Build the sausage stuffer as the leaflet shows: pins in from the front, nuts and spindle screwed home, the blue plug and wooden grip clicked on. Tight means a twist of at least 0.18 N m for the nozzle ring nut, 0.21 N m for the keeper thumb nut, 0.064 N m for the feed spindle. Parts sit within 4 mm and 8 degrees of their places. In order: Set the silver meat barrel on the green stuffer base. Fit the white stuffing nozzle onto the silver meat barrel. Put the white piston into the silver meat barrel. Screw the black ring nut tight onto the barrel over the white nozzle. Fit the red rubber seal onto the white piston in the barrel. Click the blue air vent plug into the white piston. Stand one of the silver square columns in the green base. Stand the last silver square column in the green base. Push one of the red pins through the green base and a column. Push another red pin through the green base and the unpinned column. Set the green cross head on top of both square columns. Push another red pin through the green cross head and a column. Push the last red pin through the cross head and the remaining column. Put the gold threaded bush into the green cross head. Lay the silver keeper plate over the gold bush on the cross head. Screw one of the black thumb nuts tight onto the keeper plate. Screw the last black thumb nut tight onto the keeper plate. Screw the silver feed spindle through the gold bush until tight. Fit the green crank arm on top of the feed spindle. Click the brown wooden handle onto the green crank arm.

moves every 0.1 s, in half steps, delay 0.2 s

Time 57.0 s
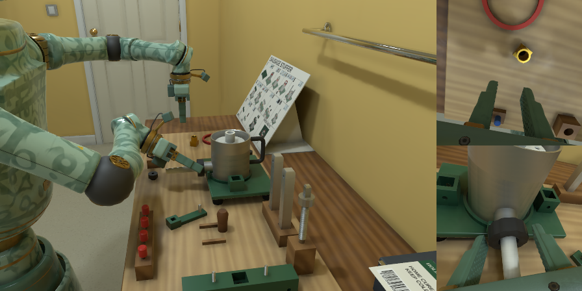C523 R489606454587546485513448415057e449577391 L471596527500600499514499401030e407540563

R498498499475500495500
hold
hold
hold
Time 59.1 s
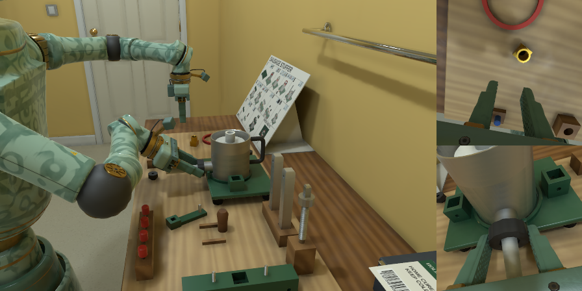C523 R489606455581553524515521403046e451575368 L471596527500600499514499401030e407540563

R500496500588500515500
R500496500585500515500
R500496500581500514500
R500496500564502510500
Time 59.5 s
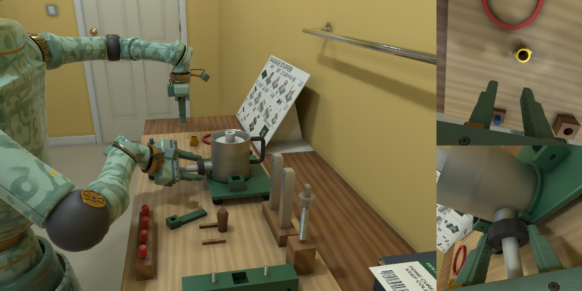C523 R489605456577537551511571431046e446578356 L471596527500600499514499401030e407540563

R501496498543502507500
R501498498522502505500
R500498497507500501511
hold
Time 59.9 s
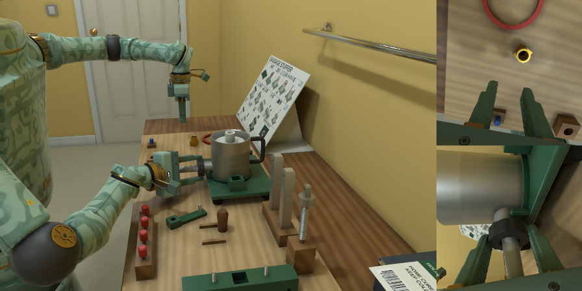C523 R489605456575515564505596472046e436587350 L471596527500600499514499401030e407540563

R498502499497502500500
R500502500481502498500
R499502502463500495500e536468509
R500502500434500490500
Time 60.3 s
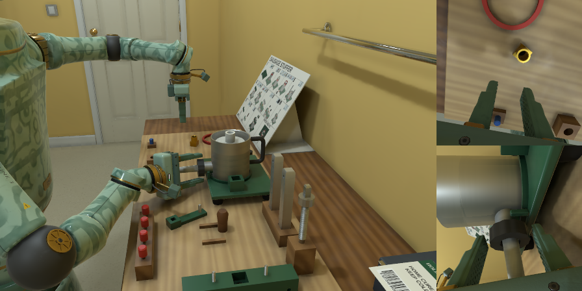C523 R489605456576514564505596473057e436587350 L471596527500600499514499401030e407540563

R501502498409500485500
R498502499397500484500e557454569
R497502497393500486500
R498502496392502484500
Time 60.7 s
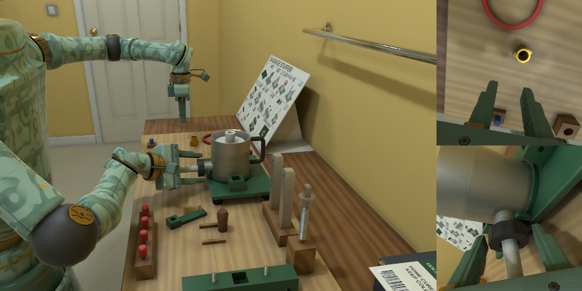C523 R489605456577535553510575435057e445580355 L471596527500600499514499401030e407540563

R498500496392502484500
R498498496393500483500e500500611
R500496497393500483500
R500498497396502482500
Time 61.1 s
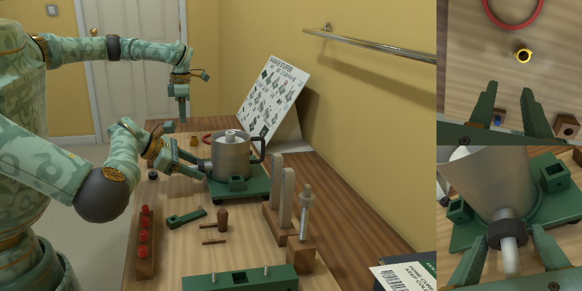C523 R489606455584554509515494401057e452575381 L471596527500600499514499401030e407540563

R498496496400502483500
R497496497422502488500
R497498500448500491500
R498498499474500494500
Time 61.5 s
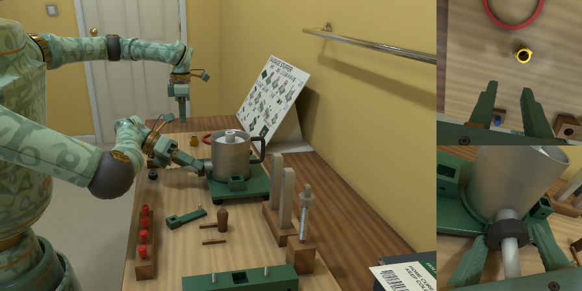C523 R489606454589537473510427433057e446579399 L471596527500600499514499401030e407540563

hold
hold
hold
R500500500500500500496
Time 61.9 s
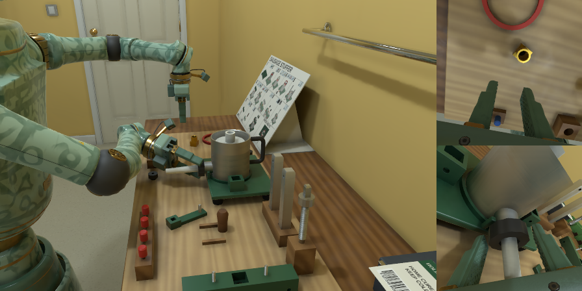C523 R489605454590529467508416447057e444580401 L471596527500600499514499401030e407540563

hold
R500498500500500500496
hold
R497498500500500500496
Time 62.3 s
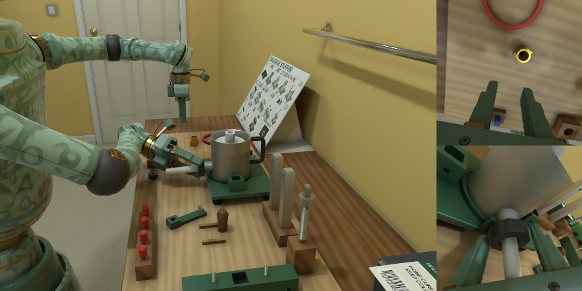C523 R489605454590529467508416447049e445580401 L471596527500600499514499401030e407540563

R497500500503500500500
R497500500514500501500
R497500500527500504500
R499502502548500508496e522484466
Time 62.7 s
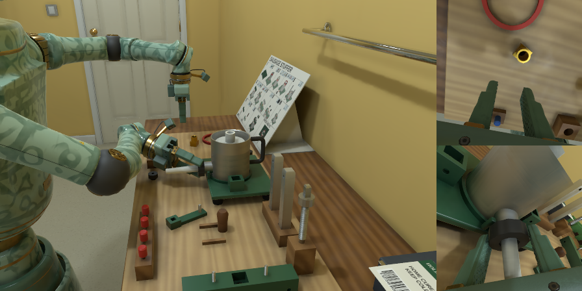C523 R489605454590530467508417445048e445580401 L471596527500600499514499401030e407540563

R499502502568500511500
R499502502577500513500
R499502502580500513500
R499500502580500513500
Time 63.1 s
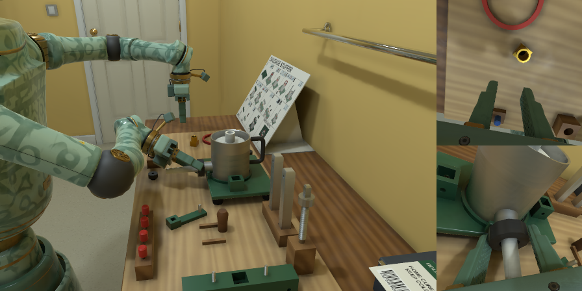C523 R489606455587548487513453413048e450576390 L471596527500600499514499401030e407540563

R499500502580500513500
R500500503580500513500e506492420
R500498503580500513500
R500498503580502513500
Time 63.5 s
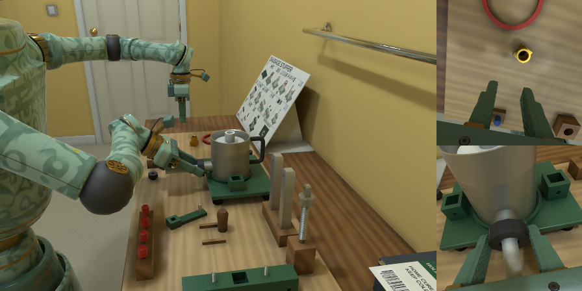C523 R489606455582553520515512402048e452574373 L471596527500600499514499401030e407540563

R499498502581502514500
R499496502580500513500
R499496502580500513500
R500496500577500513500e456536456
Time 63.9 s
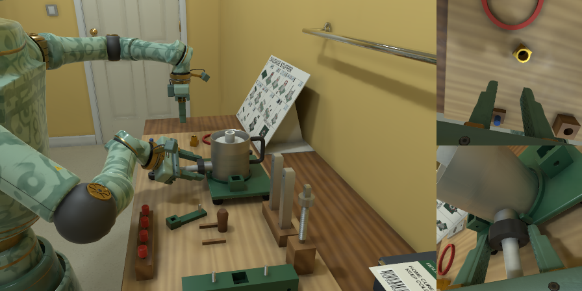C523 R489605456578539549512568427048e447578357 L471596527500600499514499401030e407540563

R500496500572500512500
R500496500556502510500
R498498499536502506500
R498498499519500502500
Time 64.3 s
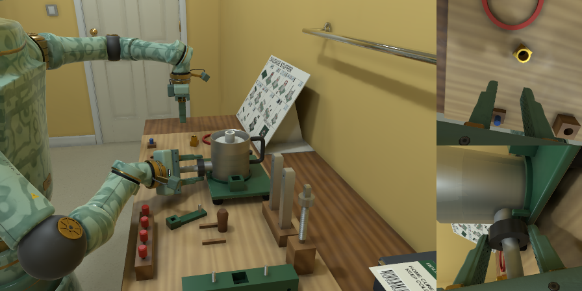C523 R489605456575516564505596471048e437586350 L471596527500600499514499401030e407540564

R500500497506500502510
hold
hold
R500500500
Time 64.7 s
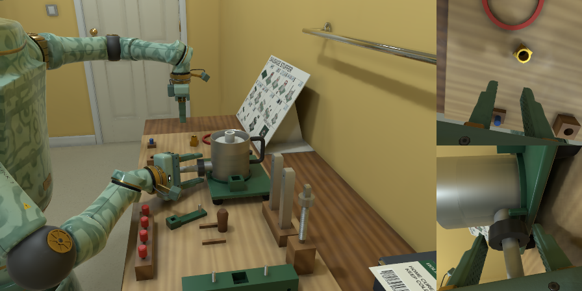C523 R489605456575512565503598479058e435588350 L471596527500600499514499401030e407540563

R500500500498502499500
R500498500487502497500
R500498500471500495500
R500502500445500492500e548456513
R498502499422500488500
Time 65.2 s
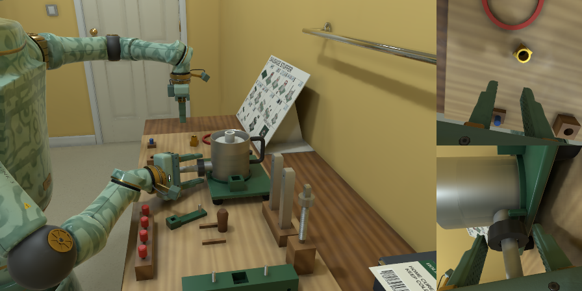C523 R489605456576515564505596472058e437586350 L471596527500600499514499401030e407540563

R498504499410500487500
R498504499406500486500
R500502497405500484500e540470581
R500500497406500486500
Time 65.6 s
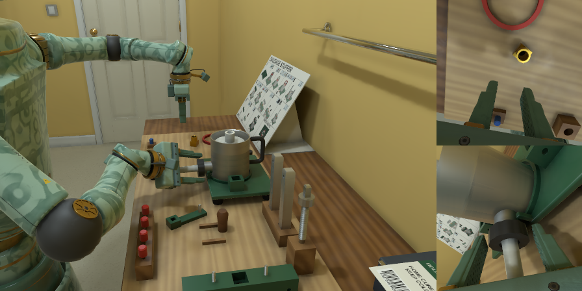C523 R489605456578538550511571430058e446578356 L471596527500600499514499401030e407540563

R500500497406502486500
R500498497405502484500
R498496496405502484500
R498496496406502486500e481510590
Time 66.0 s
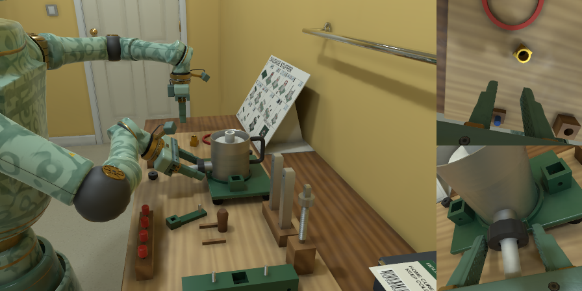C523 R489606455583554517515508401058e452574374 L471596527500600499514499401030e407540563

R500496497409500485500
R498496499415500485500
R497496500435502488500
R497496500458502492500
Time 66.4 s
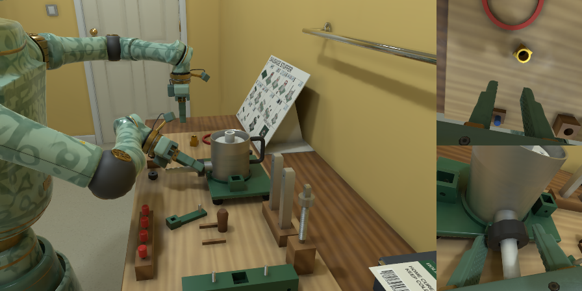C523 R490606454588541478512434425058e448577397 L471596527500600499514499401030e407540563

R498498499480500496500
hold
hold
R498500499501500498496
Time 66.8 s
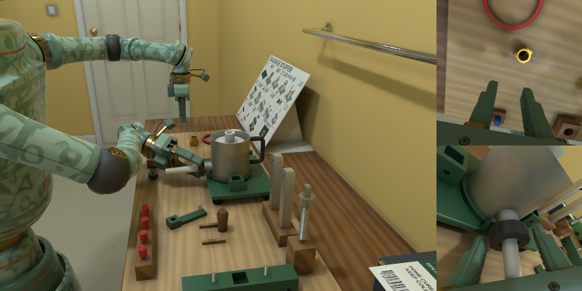C523 R489605454590529467508416447058e445579401 L471596527500600499514499401030e407540563

hold
R498500499500498500496
R498498499
R498498499500500500496
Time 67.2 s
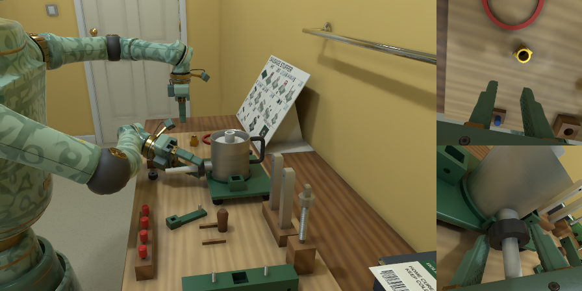C523 R489606454590529467507416446054e445579401 L471596527500600499514499401030e407540563

R498500499503500500500
R498500499513500503496
R498500499527500504500
R499502502548500508500
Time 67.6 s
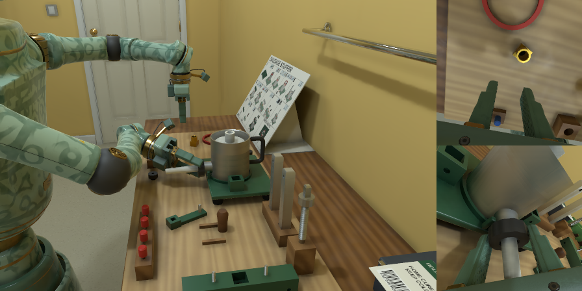C523 R489605454590530469508417445047e446579400 L471596527500600499514499401030e407540563

R499502502568500511500e528480453
R499502502577500513500
R499500502578500515500
R499500502580500516500
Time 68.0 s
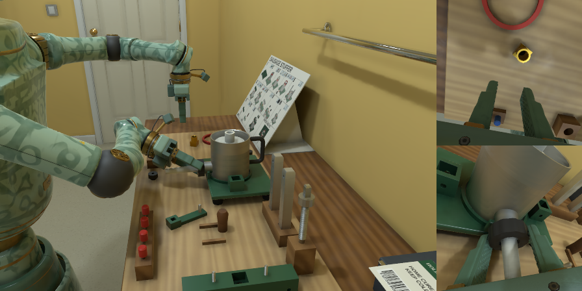C523 R489606454588545484513446417046e451575390 L471596527500600499514499401030e407540563

R500500503580500513500
R500498503580502513500
R500498503581502514500
R500498503580500513500e487504420
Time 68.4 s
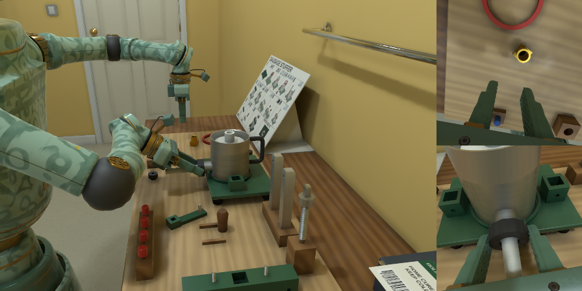C523 R489606455583554516516505401046e453574373 L471596527500600499514499401030e407540563

R499496502580500513500
R499496502581500514500
R500496500581500514500
R500496500577500513500
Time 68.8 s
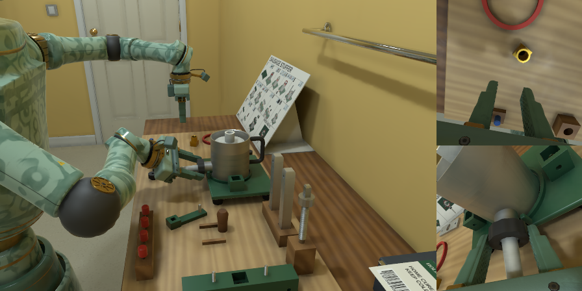C523 R489605456578542546513562422046e447577357 L471596527500600499514499401030e407540563

R500496500572502512500e450544470
R500496497556502510500
R500498497536500506500
R500498497517500504500
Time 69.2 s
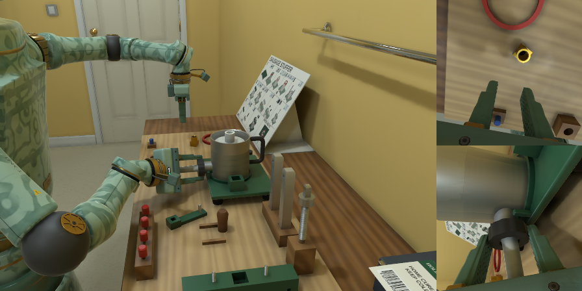C523 R489605456575517564506594468046e438586350 L471596527500600499514499401030e407540563

R498500499506502502511
hold
R498500499
hold
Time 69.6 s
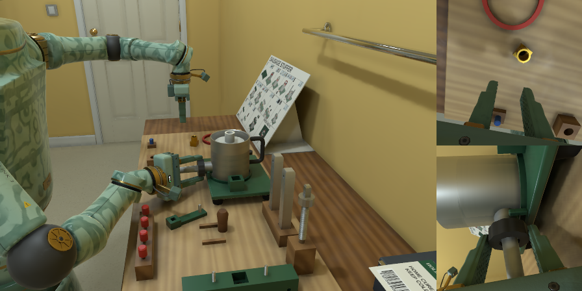C523 R489605456575511566504598479057e435588350 L471596527500600499514499401030e407540563

R500500500496500499500
R500500500483500496500
R500500500464500494500
R501500498436500490500
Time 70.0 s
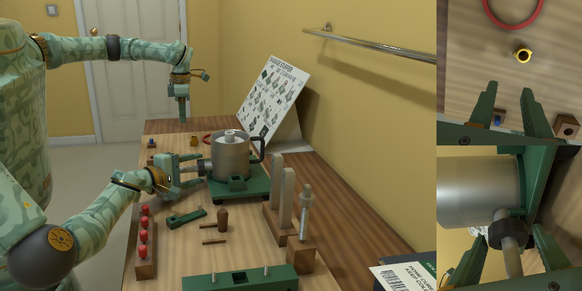C523 R489605456575514565505596474057e436587350 L471596527500600499514499401030e407540563

R500502500412500485500e564444542
R500504497397500484500
R500504497395502484500
R498502496393502483500e535474600
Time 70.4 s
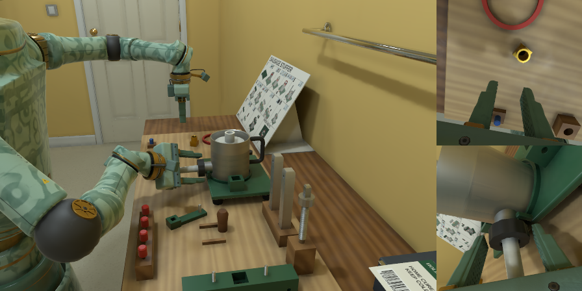C523 R489605456577537552512572431057e445579354 L471596527500600499514499401030e407540563

R498498496393500483500
R500496497393500483500
R500498497396502482500
R498498496396502482500
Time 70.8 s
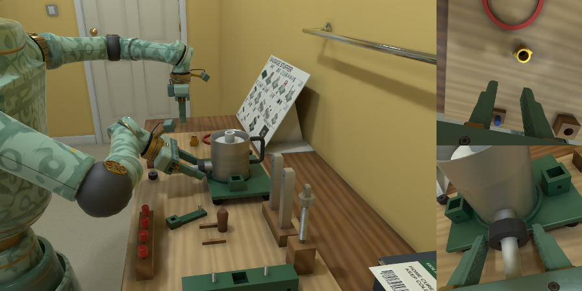C523 R489606455583554513516500401057e453573373 L471596527500600499514499401030e407540563

R498496496401502482500
R498496499425502485500
R498496499451502491500
R498498499475500495500
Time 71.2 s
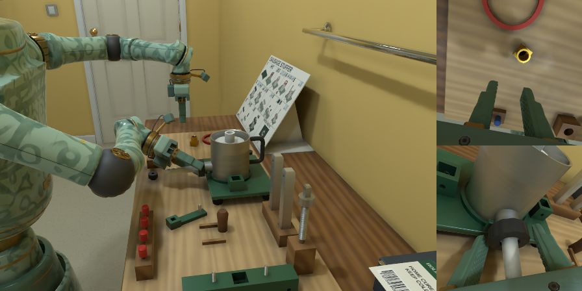C523 R489606454589537474510428432057e448577397 L471596527500600499514499401030e407540563

R498498499491500498500
hold
hold
R500500500501500498496
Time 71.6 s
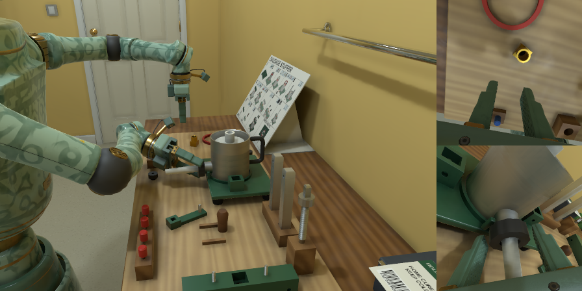C523 R489606454590532470509420441057e446578399 L471596527500600499514499401030e407540563

R500498500500498500500
R500498500500498500496
R498498499500500500496
R498498499500500500496
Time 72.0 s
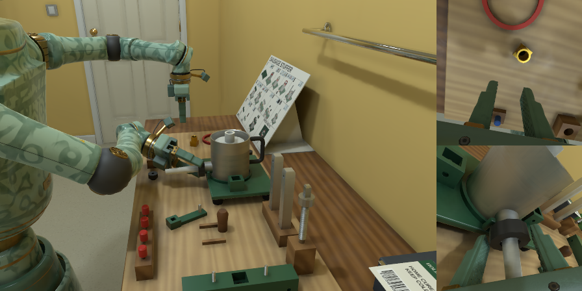C523 R489605454590532470509420441052e446578399 L471596527500600499514499401030e407540563

R500500500504500501496
R499500502516500503500
R499500502532500505496e516488480
R499502502556500510500
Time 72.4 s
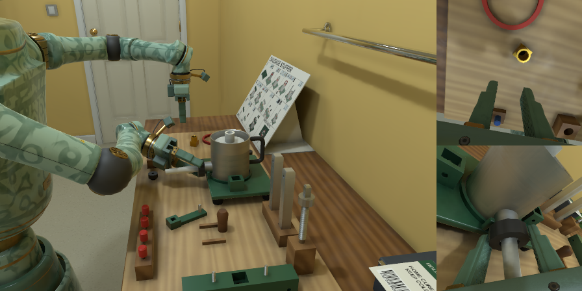C523 R489605454590535472510423437048e447578398 L471596527500600499514499401030e407540563

R499502502575500512500
R499502502585500515500
R499502502587500516500
R500500503585500515500
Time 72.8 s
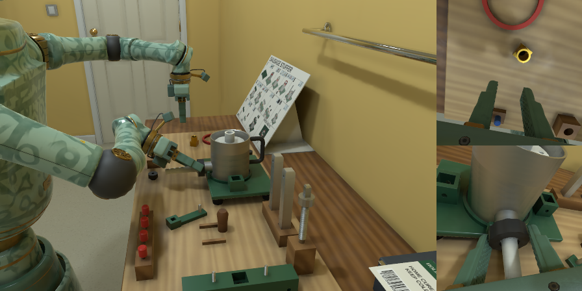C523 R489606455586550495515466407047e452574386 L471596527500600499514499401030e407540563

R500500503587500516500e504492413
R500500503587500516500
R499498502587500516500
R499498502585500515500
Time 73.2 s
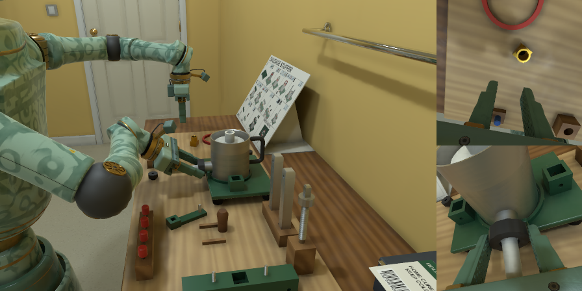C523 R489606456580551531516532406048e452573367 L471596527500600499514499401030e407540563

R499496502585500515500
R500496500587500516500e452540445
R500496500583500516500
R500496500564502513500
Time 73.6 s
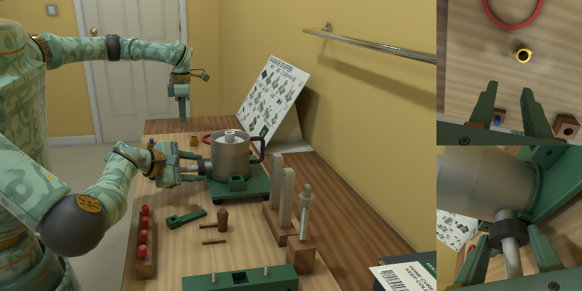C523 R489605456575529559510583446048e444580352 L471596527500600499514499401030e407540563

R498496499542502508500
R500498497522502505500
R500500497507500501510
hold
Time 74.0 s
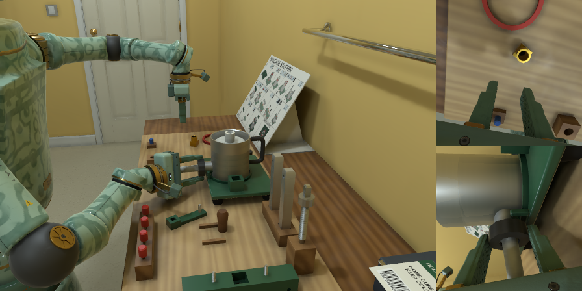C523 R489605456574512566505597477047e436587350 L471596527500600499514499401030e407540564

hold
hold
R499500502497502500500
R499500502481500498500
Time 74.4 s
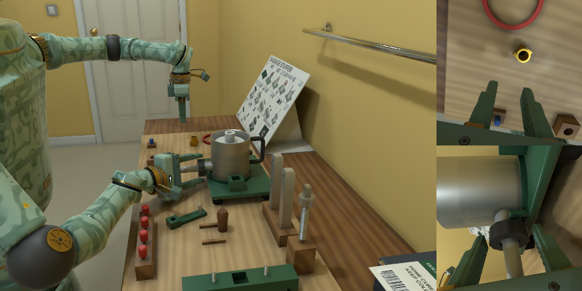C523 R489605456574511566505597478057e435587349 L471596527500600499514499401030e407540563

R500500500461500494500e538464507
R501502498435502488500
R498502499410502484500
R498504499396500482500e561446568
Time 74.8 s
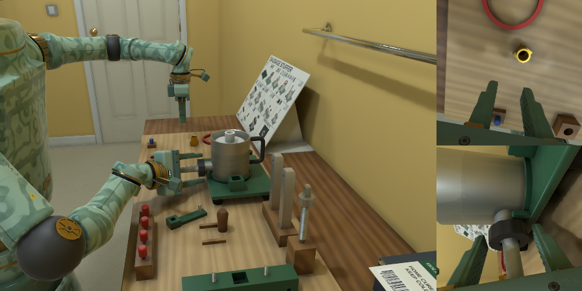C523 R489605456576526560509587451057e442581352 L471596527500600499514499401030e407540563

R498504496390500483500
R499502494391500482500
R499500494393500483500
R501498496391502482500
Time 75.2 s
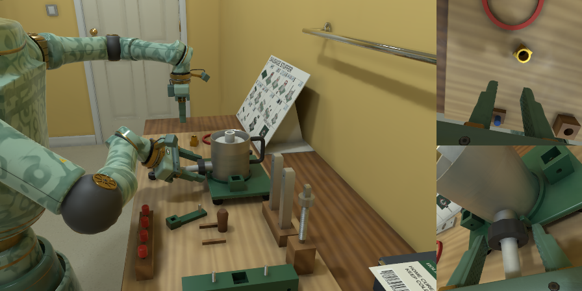C523 R489606455581552528516525405057e453573368 L471596527500600499514499401030e407540563

R500496497394502481500e489508612
R497496497396502482500
R498496496399502482500
R498496499420502484500
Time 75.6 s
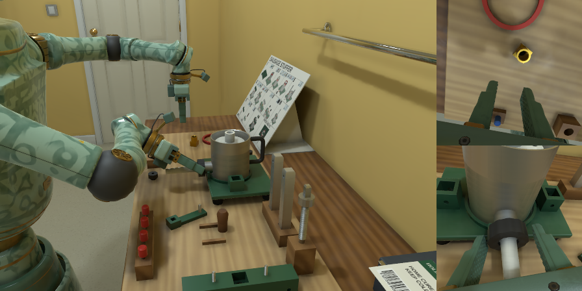C523 R490606454588546486514447416057e451574391 L471596527500600499514499401030e407540563

R498496499448502488500
R498498499474500494500
hold
hold
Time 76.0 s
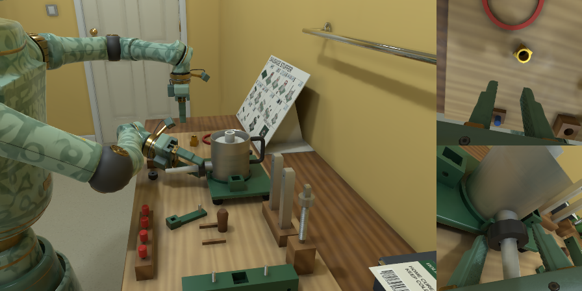C523 R490605454590530468509416446057e446578400 L471596527500600499514499401030e407540563

R498500499500502500496
hold
R499500502502502501496
hold
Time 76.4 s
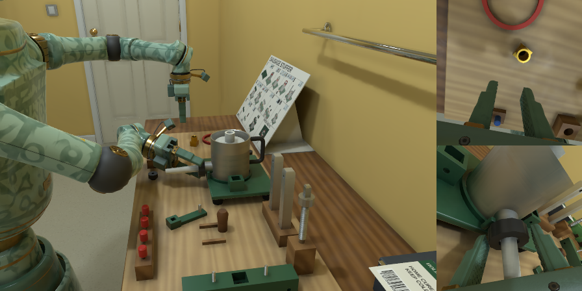C523 R489605454590529468508416447053e446578401 L471596527500600499514499401030e407540563

R498498499501500498496
R498498499503500500500
R498500499514500501496
R498500499532500505500
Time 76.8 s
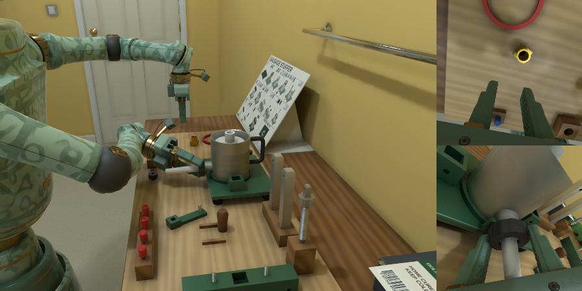C523 R489605454590530468508416446047e446578401 L471596527500600499514499401030e407540563

R499502502556500510500e526480462
R499502502575500512500
R499502502584500514500
R499502502588500515500
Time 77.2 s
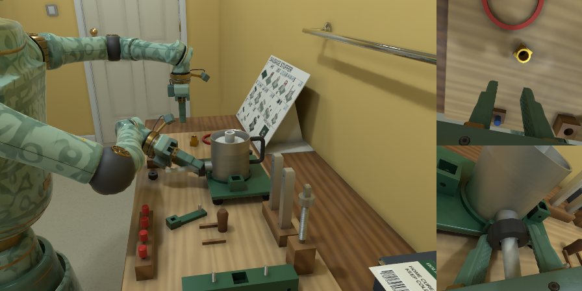C523 R489606454588545483512444418047e450575393 L471596527500600499514499401030e407540563

R499500502588500515500
R499500502587502516500
R500500503587502516500
R500498503587502516500e486508416
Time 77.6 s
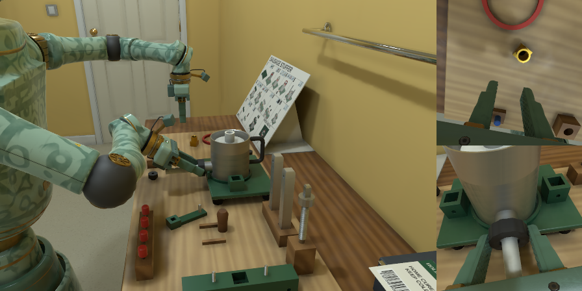C523 R489606455583554514517499401047e453572379 L471596527500600499514499401030e407540563

R499498502587502516500
R500496500587502516500
R500496500587502516500e457538442
R500496500581502514500
